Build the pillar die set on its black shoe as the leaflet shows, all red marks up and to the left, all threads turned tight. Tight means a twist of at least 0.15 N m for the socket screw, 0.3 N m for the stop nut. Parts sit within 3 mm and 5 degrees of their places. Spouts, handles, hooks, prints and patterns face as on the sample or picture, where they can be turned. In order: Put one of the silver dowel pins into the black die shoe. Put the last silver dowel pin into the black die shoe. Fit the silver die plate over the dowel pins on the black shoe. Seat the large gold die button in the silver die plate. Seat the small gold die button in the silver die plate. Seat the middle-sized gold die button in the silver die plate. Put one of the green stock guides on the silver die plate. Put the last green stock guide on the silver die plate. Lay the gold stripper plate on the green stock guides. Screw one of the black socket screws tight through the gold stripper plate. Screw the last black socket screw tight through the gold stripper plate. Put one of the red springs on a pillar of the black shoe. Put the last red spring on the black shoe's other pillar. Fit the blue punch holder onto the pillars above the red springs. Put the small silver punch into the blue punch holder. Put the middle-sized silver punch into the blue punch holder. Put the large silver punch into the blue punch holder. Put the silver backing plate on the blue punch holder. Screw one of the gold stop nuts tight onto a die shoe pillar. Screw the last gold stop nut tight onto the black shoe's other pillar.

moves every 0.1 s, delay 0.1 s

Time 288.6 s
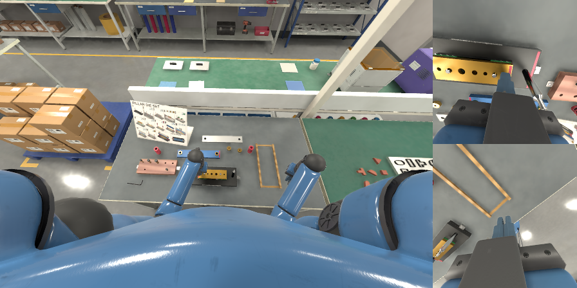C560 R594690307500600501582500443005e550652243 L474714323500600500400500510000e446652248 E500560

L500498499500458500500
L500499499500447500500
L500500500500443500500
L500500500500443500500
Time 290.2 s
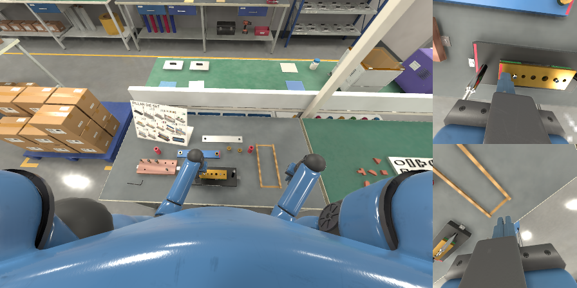C560 R594690307500600501582500443005e550652243 L474713323500600500600500500000e446652249 E500560

L500500500500442500500
L500500500500442500500
L500500500500443500500
L500500500501443500500
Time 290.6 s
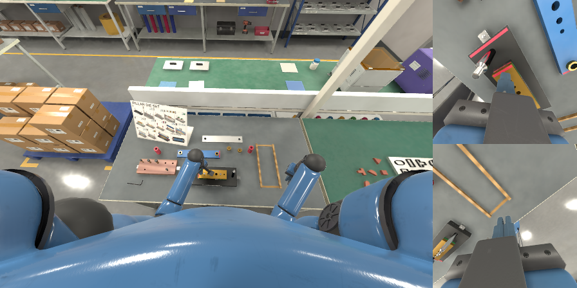C560 R594690307500600501582500443005e550652243 L474713323500600499564501577000e446652249 E500560

L500500500501442500500
L500500499500443500500
L500500499500443500500
L500500500500444500500
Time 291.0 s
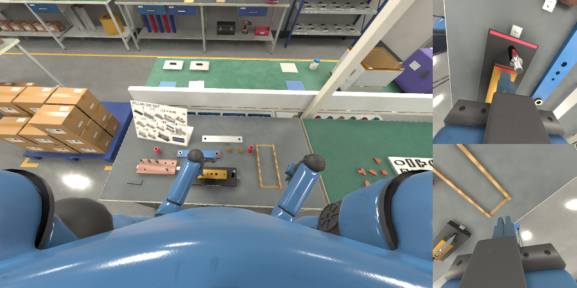C560 R594690307500600501582500443005e550652243 L474713323500600500482500598000e446652248 E500560

L500499500500452500500
L500500500500464500500
L500503500500480500500
L500506500500493500500
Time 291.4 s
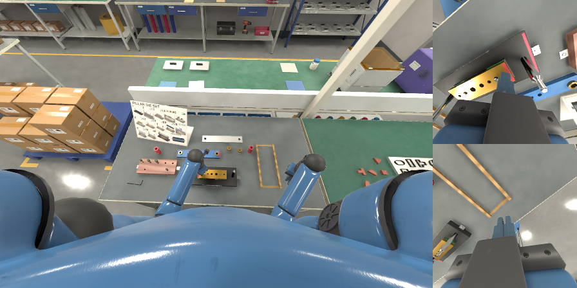C560 R594690307500600501582500443005e550652243 L474713323500600500422500562000e446652248 E500560

L500506499
L499506499
hold
hold
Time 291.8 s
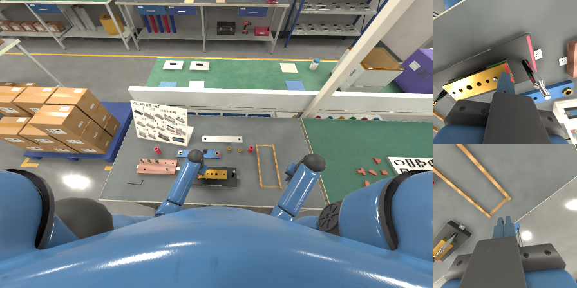C560 R594690307500600501582501443005e550652243 L474714324500600501418500557000e446652249 E500560

L499506499499515500500
L500506499499531500500
L500506499500544500500
L499506499500554500500
